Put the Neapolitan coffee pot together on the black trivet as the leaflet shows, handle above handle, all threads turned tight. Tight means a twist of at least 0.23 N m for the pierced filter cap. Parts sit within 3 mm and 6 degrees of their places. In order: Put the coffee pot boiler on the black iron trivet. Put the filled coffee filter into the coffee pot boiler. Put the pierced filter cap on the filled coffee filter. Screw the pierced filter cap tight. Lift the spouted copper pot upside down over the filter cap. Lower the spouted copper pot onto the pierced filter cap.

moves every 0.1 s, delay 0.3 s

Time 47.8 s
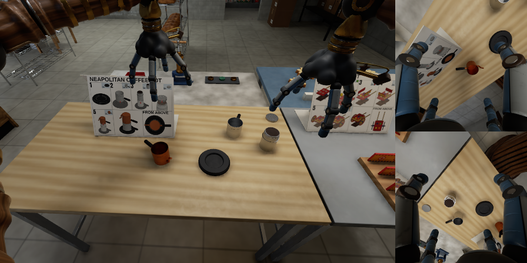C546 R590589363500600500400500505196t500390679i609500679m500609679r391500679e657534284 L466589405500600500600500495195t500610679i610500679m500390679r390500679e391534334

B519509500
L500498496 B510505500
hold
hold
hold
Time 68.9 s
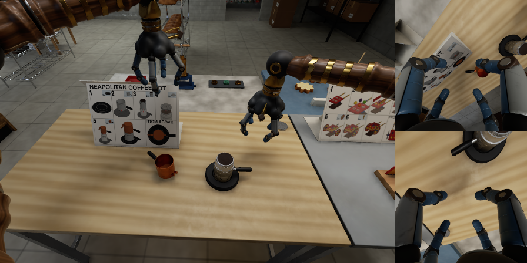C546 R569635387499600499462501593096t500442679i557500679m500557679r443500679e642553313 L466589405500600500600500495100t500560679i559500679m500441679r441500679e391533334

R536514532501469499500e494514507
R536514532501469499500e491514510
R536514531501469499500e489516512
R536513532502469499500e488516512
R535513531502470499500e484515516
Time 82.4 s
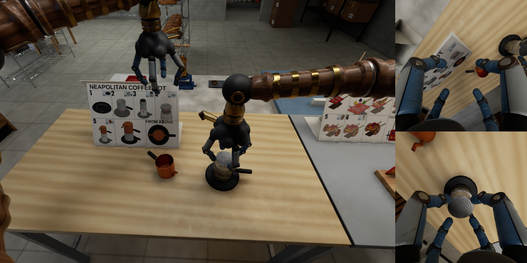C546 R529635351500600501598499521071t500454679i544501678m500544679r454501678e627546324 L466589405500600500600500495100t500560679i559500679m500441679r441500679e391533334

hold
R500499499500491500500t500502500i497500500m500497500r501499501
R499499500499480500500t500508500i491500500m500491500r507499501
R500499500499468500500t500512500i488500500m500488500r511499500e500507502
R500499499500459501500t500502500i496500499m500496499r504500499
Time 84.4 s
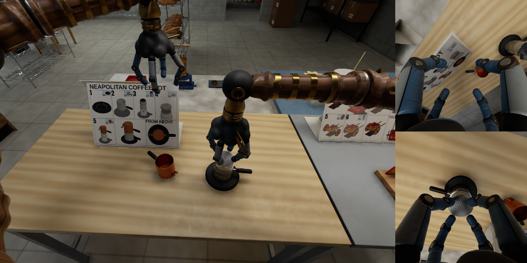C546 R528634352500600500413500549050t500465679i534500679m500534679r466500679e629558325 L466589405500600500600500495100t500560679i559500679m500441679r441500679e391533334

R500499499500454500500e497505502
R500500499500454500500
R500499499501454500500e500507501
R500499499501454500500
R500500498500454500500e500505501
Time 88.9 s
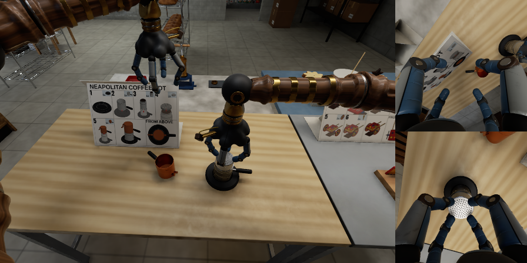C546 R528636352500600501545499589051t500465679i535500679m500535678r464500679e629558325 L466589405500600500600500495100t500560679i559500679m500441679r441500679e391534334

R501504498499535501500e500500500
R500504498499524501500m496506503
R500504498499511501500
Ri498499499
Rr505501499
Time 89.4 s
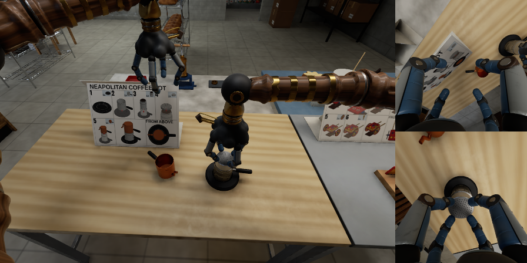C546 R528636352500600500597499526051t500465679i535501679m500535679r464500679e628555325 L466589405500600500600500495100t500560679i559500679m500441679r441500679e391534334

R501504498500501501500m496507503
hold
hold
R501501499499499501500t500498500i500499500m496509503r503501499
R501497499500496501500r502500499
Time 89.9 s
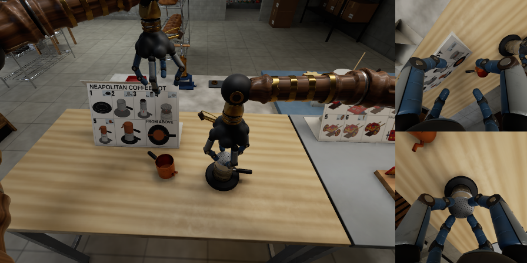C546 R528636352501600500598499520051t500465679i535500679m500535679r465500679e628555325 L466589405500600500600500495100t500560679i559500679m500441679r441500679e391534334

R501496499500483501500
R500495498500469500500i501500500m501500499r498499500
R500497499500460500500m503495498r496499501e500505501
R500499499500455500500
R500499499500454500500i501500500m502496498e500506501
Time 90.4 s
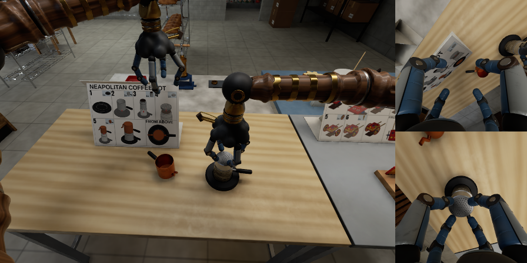C546 R528635351500600500592500539061t500463679i535500678m497543682r467500678e629556325 L466589405500600500600500495100t500560679i559500679m500441679r441500679e391534334

R500499499500454500500m501498499
R500500499500454500500e500505501
R500500499500453500500
R500499499500453500500
R500499499500454500500e500506501
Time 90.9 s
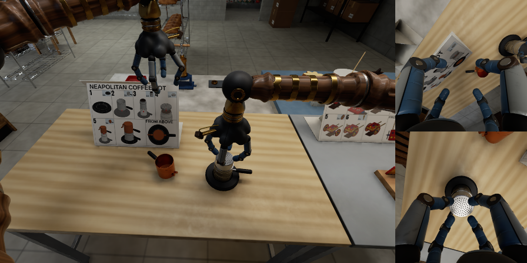C546 R528634351500600500522500598055t500463679i537500678m500537679r464500679e629559325 L466589405500600500600500495100t500560679i559500679m500441679r441500679e391533334

R500500499500454500500
R500500499500454500500e500506501
R500501499500457500500
R500505499500472500500
R500509498500491500500
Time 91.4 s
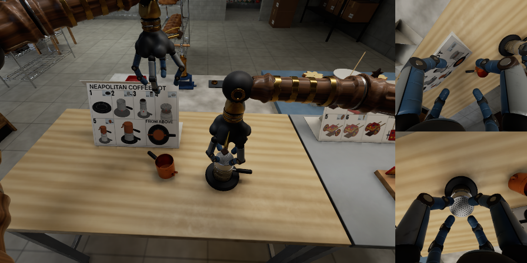C546 R528634351500600500444500583055t500463679i537500678m500537679r464500679e629561325 L466589405500600500600500495100t500560679i559500679m500441679r441500679e391533334

R500509498500516500500e499504501
R500508498500536500500e498501501
R501510498500544499500e499502501
R501512498499546500500i500501501e498505501
R501512498499547500500i500502501
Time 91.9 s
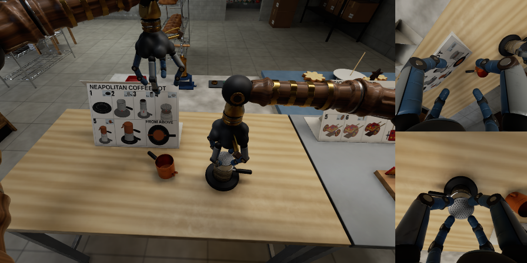C546 R528637352500600500432500573055t500463679i537499678m501537678r463500679e629564325 L466589405500600500600500495100t500560679i559500679m500441679r441500679e391534334

R501512498499548500500i501502501r500500501
R501512498498548500500t500503499i497501499m499496499r504500499e498507502
R501512498498548500500t500505498i494501498m499493498r507500498e500504501
R501512498499547500500e499506501
R501511498499547500500t500506498i492502498m498492498r508500498e502508500
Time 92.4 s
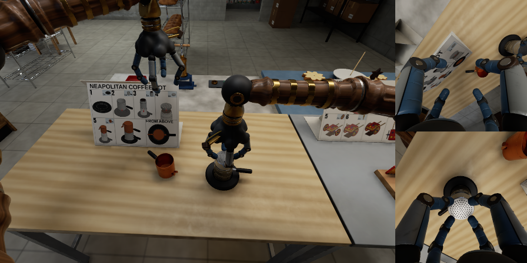C546 R528636352500600501512499599055t500463679i537499678m501538678r463500678e629562326 L466589405500600500600500495100t500560679i559500679m500441679r441500679e391534334

R501511498499548501500t500506498m497491497r509498497e501507500
R501511498499547501500t500506498i490504497m496490497r510497497e501507500
R501511498499539500500t500506498i489504497m496488497r511497497e499506501
R501511498499529500500t500507498i487504496m496487496r513497496e499506501
R501511498499517500500t500507498i486504496m496486496r514497496e499507501
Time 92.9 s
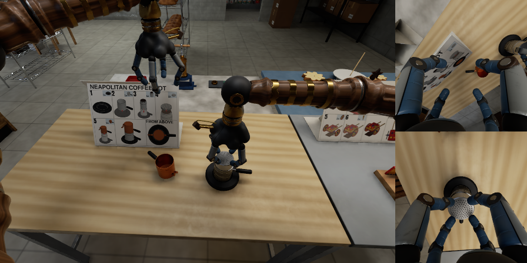C546 R528637352500600501585500553053t500465677i537496677m504537677r463503677e629562326 L466589405500600500600500495100t500560679i559500679m500441679r441500679e391534334

Ri485504495m496485495r515497495e499507501
Rt500508497i484504494m496484494r516497494
Ri485504494
Rt500507497i486504495m496485495r515497495
R501509498500500500500t500504498i489504496m496489496r511497496
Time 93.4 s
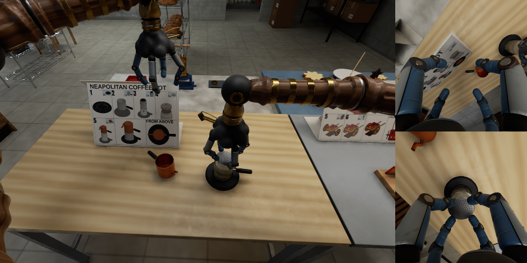C546 R528637352500600500598500522051t500467677i537496678m504537678r463503678e629561326 L466589405500600500600500495100t500560679i559500679m500441679r441500679e391534334

R501507498500498500500t500497500i498504499m496497499r503497499
R501501498499497500500t500492502i504504501m496504501r496498501
R500494497500497500500t500491502i506504501m497505501r495498501
R500489497500498500500t500492503i506503502m498507502
R500487498t500497501i503501501m500503501
R500491499
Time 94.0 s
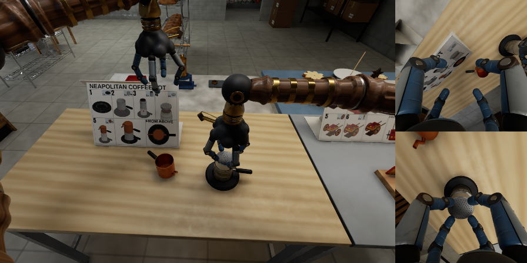C546 R528636351500600500596500526059t500460678i539500678m500539678r461500678e629560325 L466589405500600500600500495100t500560679i559500679m500441679r441500679e391533333

Rt500501499
R500500499
Ri500499500
hold
hold
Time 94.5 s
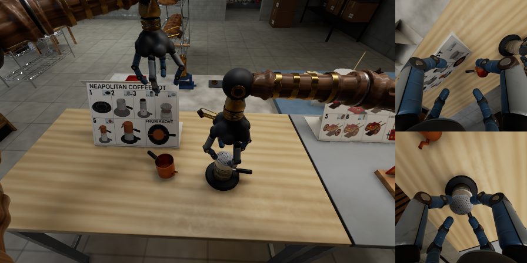C546 R528632351500600500596500527065t500458679i542501679m500542679r458500679e629558325 L466588405500600500600500495100t500560679i559500679m500441679r441500679e391533334

R500495498t500494500i505500500m500506500r495500500 L500503494t500501500i501500500m500499500r499500500
R500488499t500489500i511500500m500511500r489500500 L501509489
R502477499t500484500i516500500m500516500r484500500e503487497 L501517482500499500500
R504468499501500501500t500487500i514500500m500514500r486500500e502481495 L501525475500498500500i501500500m500499500r499500500
R509464498m500509500 L501532468500498500500
R516464498 L501536464500498499500
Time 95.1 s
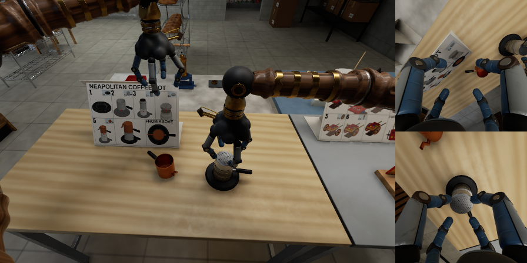C546 R528630351500600500596500527074t500453679i546500679m500546679r454500679e629557325 L466590403500600500600500495101t500561679i560500679m500440679r440500679e389534333

R525473498 L501538463500497499500
R533485498 L502538463
R536497497 L503537463499498500500
R534504497e522505479 L502537463499497500500
R524505498 L502537463
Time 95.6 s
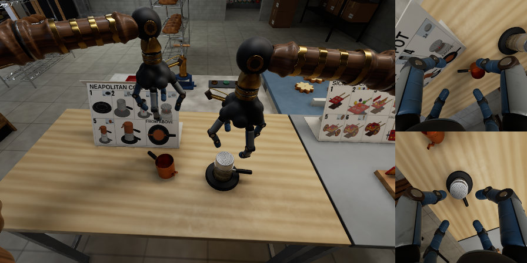C546 R536613351499600501596501527100t500440679i560500679m500560679r440500679e635549318 L467609386500600501600500500102t500561679i560500679m500440679r440500679e379540329

R514503498 L501537464500498500500
R506502499 L500534467500498500500
L500529472499498499500
L500520480
L500511487
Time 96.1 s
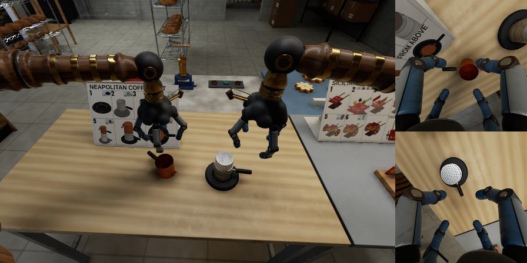C546 R551614350499600500596501527100t500440679i560500679m500560679r440500679e646551308 L468632365499600501600501504102t500561679i560500679m500440679r440500679e372550326

L500504493
L500501497500500500500
hold
hold
L500504500t500495500i495500500m500505500r505500500
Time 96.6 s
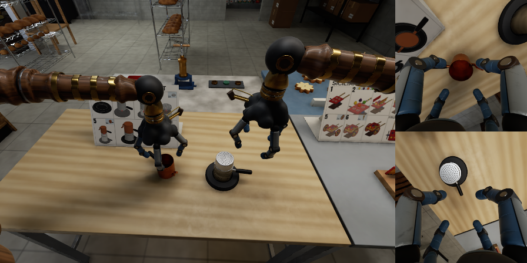C546 R551614350499600500596501527100t500440679i560500679m500560679r440500679e646551308 L468640357500600500600500506102t500561679i560500679m500440679r440500679e370553325

L500509500
L500517499t500495500i495500500m500505500r505500500
L501523499t500495500i495500500m500505500r505500500
L500524499t500495500i495500500m500505500r505500500
L500520499t500495500i495500500m500505500r505500500
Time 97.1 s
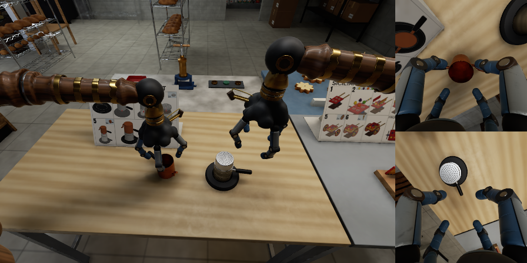C546 R551614350499600500596501527100t500440679i560500679m500560679r440500679e646551308 L468643357500600500600500506094t500557679i557500679m500443679r443500679e370554326

L500513499t500495500i495500500m500505500r505500500
R500499498 L500507499t500495500i495500500m500505500r505500500
Lt500495500i495500500m500505500r505500500
Lt500495500i495500500m500505500r505500500
Lt500495500i495500500m500505500r505500500
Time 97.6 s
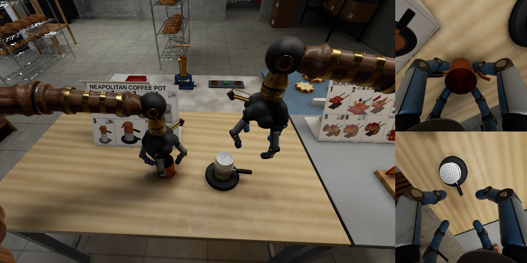C546 R551614350499600500596501527100t500440679i560500679m500560679r440500679e646551308 L468654357500600500600500506080t500549679i550500679m500450679r450500679e371561327

Lt500499500i499500500m500500499r501500500
Lt500495498i493500497m500508497r507500497
Lt500491496i486500495m500515495r514500495
Lt500487495i481500493m500520493r519500493
hold
Rt500499500i501500500m500501500r499500500 L500498499
R499499499500499502500 L500493499m500518494
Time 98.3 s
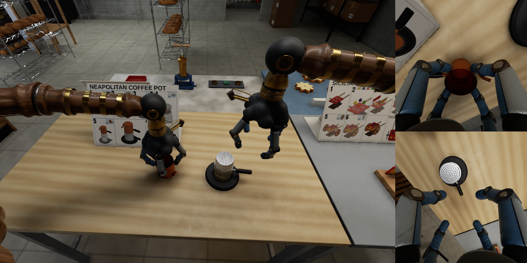C546 R551614350499600500596501527100t500440679i560500679m500560679r440500679e646551308 L468655357500600500600500506070t500544678i545500678m500455678r455500678e371561327

R499498500501498504500 L500487499500499499500
R498497501501497508500 L502481499500499497500
R497496501501496511500 L504476499499498494500
R496496502502495514500 L507475500499496489500
R495496503502494516500 L508477501499495486500
R495495503503493517500 L509480501498495484500
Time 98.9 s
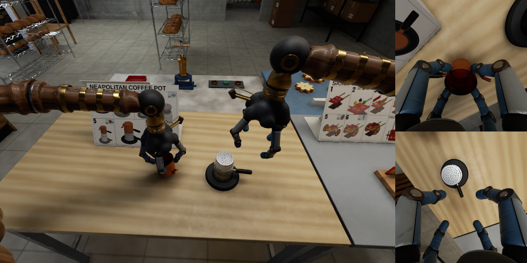C546 R550613351493600501595507530102t500439679i561500679m500560679r439500679e649554306 L469650357502600500600498507070t500544678i545500678m500455678r455500678e370559326

R495495503503494517500e512537483 L511483501497494482500
R495496503503494517500e510538483 L511484500497494481500e481534480
R495496503504494517500 L510484500497494481500
R494496503505494517500 L511484500497495482500
R494496503505495517500 L511484501496495482500
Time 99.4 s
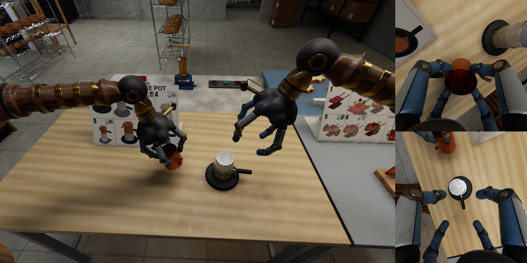C546 R546610353461592502584534542102t500439679i561500679m500560679r439500679e658577295 L475637358532595498593469518070t500544678i545500678m500455678r455500678e357569314

R495496503504495517500 L511485500496495482500
R495496503505495517500 L511485500496495481500
R494496502506495517500 L512485500495495481500
R494497502506496517500e491543486 L512485500495496482500
R495497503506496517500e488543487 L511485500495496482500
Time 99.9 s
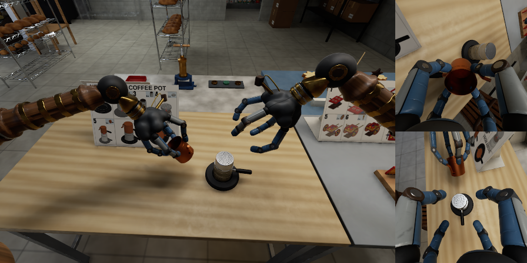C546 R542608356433575504564554554102t500439679i561500679m500560679r439500679e658600287 L483628359562578497575441529070t500544678i545500678m500455678r455500678e351588304

R494497502506496517500e485543488 L512485500494496482500
R493498502506497517500 L512485500494497482500
R493499501506497517500 L512485500494497481500
R492500501507498517500 L512485500494497481500
R491501499507498517500 L512485500494498482500
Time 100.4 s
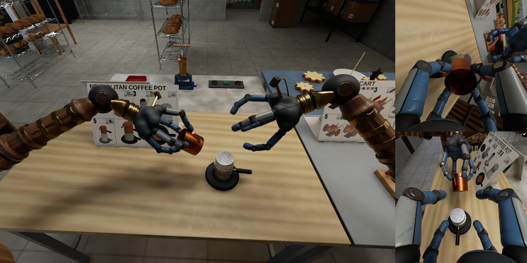C546 R539605357415552505542564565102t500439679i561500679m500560679r439500679e653619280 L489620359583555496552425540070t500544678i545500678m500455678r455500678e352604298

R491502499507498517500 L512485500493498482500
R491502500507499516500 L512486500493499482500
R492501499507499514500 L511487500494499484500
R493501499506499513500e475525491 L510489500495499486500
R495500499504500509500 L507492499497499490500
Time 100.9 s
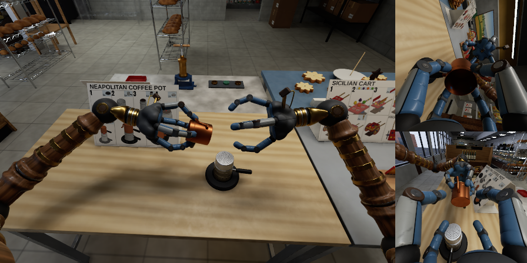C546 R534604358402521505518564575102t500439679i561500679m500560679r439500679e639643273 L497610360597524495523418552070t500544678i545500678m500455678r455500678e360626292

R497500499502500505500 L505495499498500493500
R499499499501500503500 L502497499
R499500499
hold
L500499498
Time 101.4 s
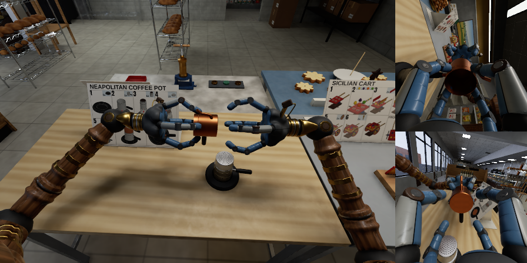C546 R531604358400500505504559580102t500439679i561500679m500560679r439500679e627656268 L501605360600501495504419559070t500544678i545500678m500455678r456500678e369640288

hold
hold
R496499499t500505500i495500500m500495500r505500500
R491499500500499499500
R483499501i495500500m500495500
R478500501t500505500i495500500m500495500r505500500 L500499499
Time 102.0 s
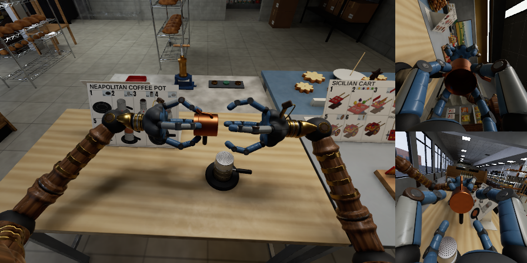C546 R530605359400499505504559581102t500439679i561500679m500560679r439500679e626657268 L501605360600500495503419559070t500544678i545500678m500455678r456500678e369641288

R477500501t500505500i495500500m500495500r505500500
R480499500i495500500m500495500r505500500
R486499499t500505500i495500500m500495500r505500500
R493499499t500504500i495500500m500495500r505500500
R498499499t500504500i495500500m500495500r505500500
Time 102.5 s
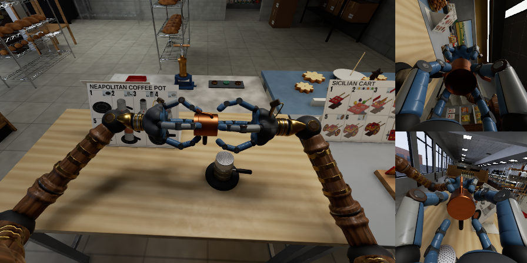C546 R521605359400500504503559580087t500447679i554500679m500554679r446500679e625656272 L501605360600500495503419559070t500544678i545500678m500455678r456500678e369640288

Rt500504500i495500500m500495500r505500500
Rt500504500i495500500m500495500r505500500
Rt500504500i495500500m500495500r500501500
Rt500502500i496500499m500496499r504500499
Rt500506497i490500496m500489496r511500496
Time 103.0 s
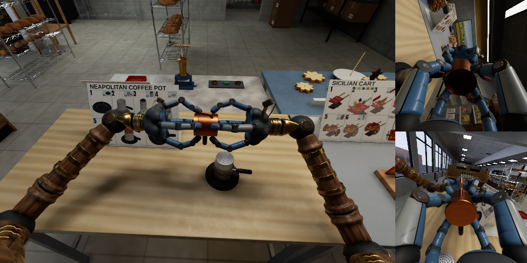C546 R517605360400500504504559581074t500453679i547500679m500547679r453500679e623657273 L501605360600500495503419559069t500544678i545500678m500455678r456500678e369640288

Rt500511495i483500493m500482493r518500493
Rt500512495i482500493m500481493r519500493
Rr518500494 Lt500491497i487499496m500513496r513500496
Lt500497499i495500499m500505499r505500499
Lt500501500i501500500m500499500r499500500
Lt500501500i501500500m500499500r499500500
Lt500502500i502500500m500498500r498500500
Lt500502500i502500500m500498500r498500500
Lt500505500i505500500m500495500r495500500
Lt500505500
Lm500498500
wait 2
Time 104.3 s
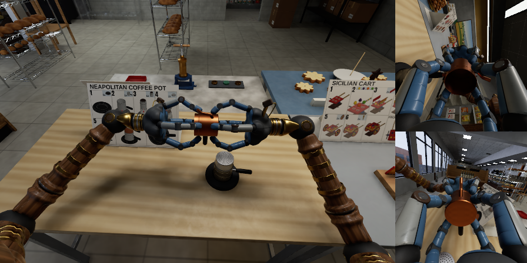C546 R517605360400500505504559581070t500455678i544500678m500544679r455500678e623657273 L501605360600500495503419559077t500548679i548500679m500451679r452500679e369641288

hold
R504499498 L496499499t500506500i505500500m500495500r494500500
R510499498500500499500e508495499 L490499499t500511500i511500500m500489500r489500500
R514499497500500496500 L481499500i510500500m500490500
R515500496499500492500 L472499500
R512500495498500488500 L465500500
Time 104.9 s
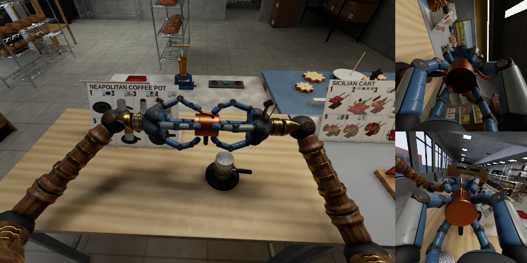C546 R518605359400500505504559580070t500455678i544500678m500544679r455500678e623657273 L500604360600500495503419559088t500554679i554500679m500447679r446500679e369641288

R508500495497500485500 L461500501
R505501495497501483500 L463500501
R503500494497501483500 L469499501
R502500494497501483500 L479499500
R502501494497501482500e524454521 L487499500
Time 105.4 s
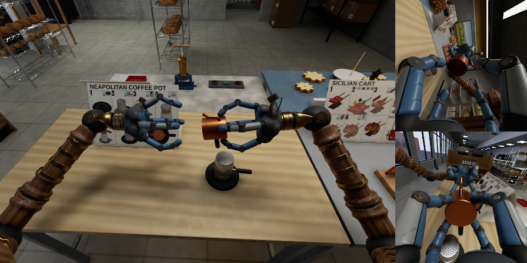C546 R525606358403524505519560578070t500455678i544500678m500544679r455500678e638643277 L481605361600500496502419559104t500562679i562500679m500438679r438500679e364641278

R502501494497501482500e521452522 L494499499
R502500494497501482500e516453522
R502500494497501482500e512454523
R502500495497501483500e509453523
R501501495497501483500e504454524
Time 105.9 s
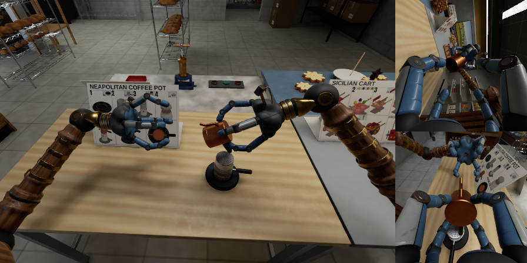C546 R526608355415553504538555574070t500455678i544500678m500544679r455500678e648623285 L474604362600500495503419559104t500562679i562500679m500438679r438500679e362640276

R501501495498502482500
R500502495498502482500
R500502496498502482500
R499503497498502482500
R498504498498502482500
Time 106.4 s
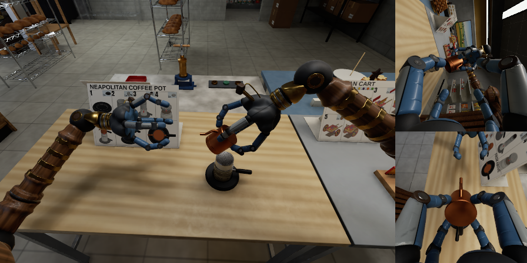C546 R528610353438578503557543570070t500455678i544500678m500544679r455500678e652598297 L474605362600500495503419559104t500562679i562500679m500438679r438500679e363640276

R498504499498502482500
R499504499498502482500e478458526 Le500500502
R499504499499503482500
R498504499499503482500
R498504499499502484500
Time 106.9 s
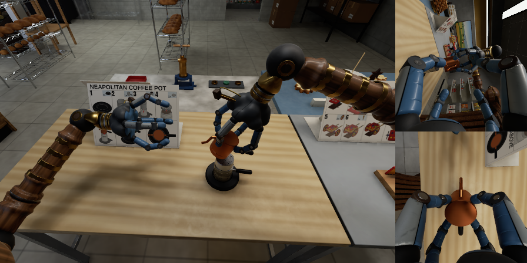C546 R528613352468595501572523566070t500455678i544500678m500544679r455500678e645575311 L474605361600500495503419559104t500562679i562500679m500438679r438500679e363640276

R499503499500502486500 L501500499
R500501498500501490500
R501501498500500494500
hold
R501499499
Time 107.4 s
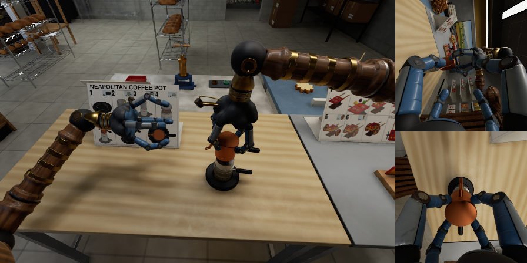C546 R528616352498600500578501562070t500455678i544500678m500544679r455500678e630555324 L474605361600500495503419559104t500562679i562500679m500438679r438500679e363640276

hold
hold
hold
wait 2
L502499499
hold
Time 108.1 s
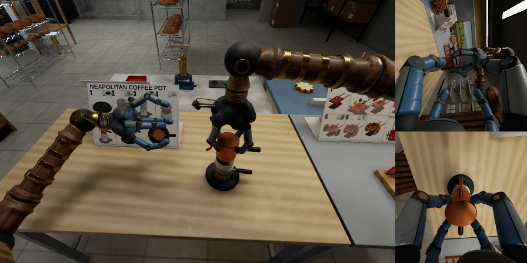C546 R528616352501600501578499562070t500455678i544500678m500544679r455500678e629554325 L474605361600500495503419559104t500562679i562500679m500438679r438500679e363640276

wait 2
R501502499
R501505498
R501509498499499500500
R501512499
R501513499500499501500e501507500
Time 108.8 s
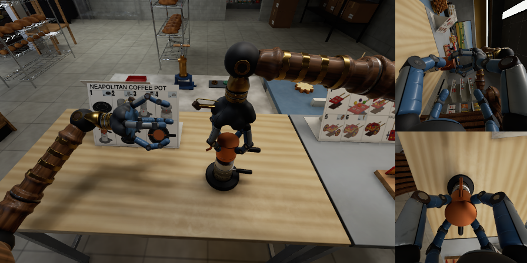C546 R528617352500600500578499562070t500455678i544500678m500544679r455500678e629554325 L474605362600500495503419559104t500562679i562500679m500438679r438500679e363640276

R501513498
R502515497
R501517498
R501517498
R501514498
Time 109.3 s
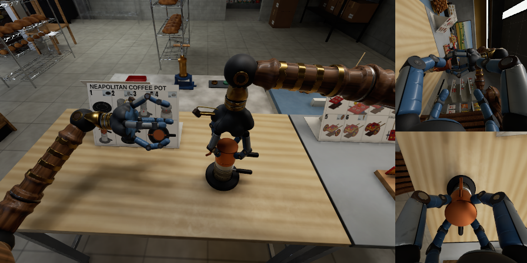C546 R529624352500600500577500563070t500455678i544500678m500544679r455500678e629558325 L474605362600500495503419559104t500562679i562500679m500438679r438500679e363640276

R501508498
R501504498
hold
hold
hold
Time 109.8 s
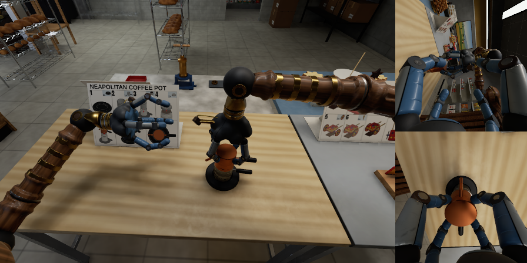C546 R529631352500600500577500563070t500455678i544500678m500544678r455500678e630563326 L474605362600500495503419559104t500562679i562500679m500438679r438500679e363640276

R501501499t500505499i491500498m500491497r509500498
R501500499t500501500i499500500m500499500r501500500
Rt500499500i501500500m500501500r499500500
Rt500499500i501500500m500501500r499500500
Rt500498500i502500500m500502500r498500500
R501499499t500497500i502500500m500502500r498500500
Rt500496500i504500500m500504500r496500500
Rt500498500i504500500m500504500r497500500
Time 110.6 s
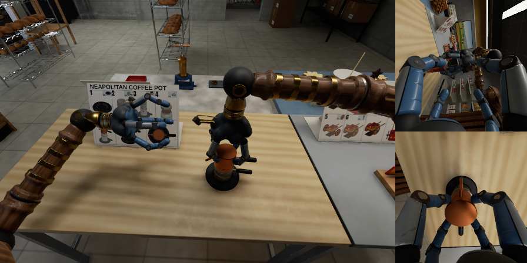C546 R528631352500600500577500563073t500453678i546499679m500546679r453500678e630563326 L474605362600500495503419559104t500562679i562500679m500438679r438500679e363640276

R502499498t500499500
Rt500499500i502500500m500502500r499500500
Rr499500500
hold
hold
R501495499t500494500i506500500m500506500r494500500
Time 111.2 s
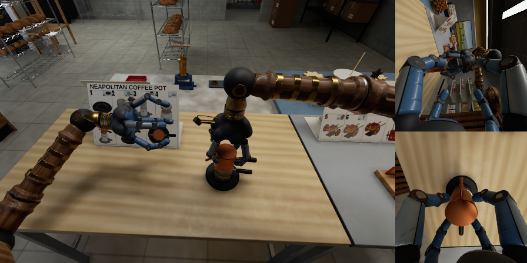C546 R529631351500600500577500563083t500449678i551499679m500551679r449500679e630563325 L474605362600500495503419559104t500562679i562500679m500438679r438500679e363640276

R501489499t500489500i511500500m500511500r489500500
R501480499e498487500
R501471499e496481500
R500464499
R500461499
R501463499
